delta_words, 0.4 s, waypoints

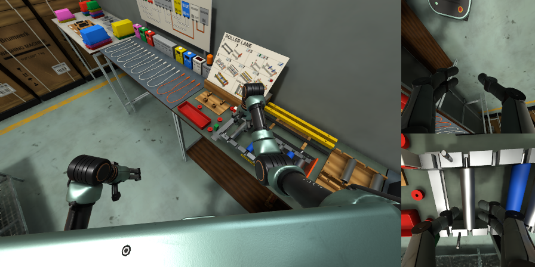R 216 639 479, 1 100 0, 71 0 -70, 34, tips 0 -25 145, 12 26 146, -12 26 146. L -292 602 183, -2 98 20, -97 3 -23, 36, tips 0 27 145, 12 -26 146, -12 -26 147. Base. Camera 731, 0 83 56, 100 0 0

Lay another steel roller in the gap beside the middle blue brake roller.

R left 1 up 28 tipleft 1 open 4t500497501i500500500m500500500 L right 1 cw 1 close 1t500500500i500499500m500500500 B500500500
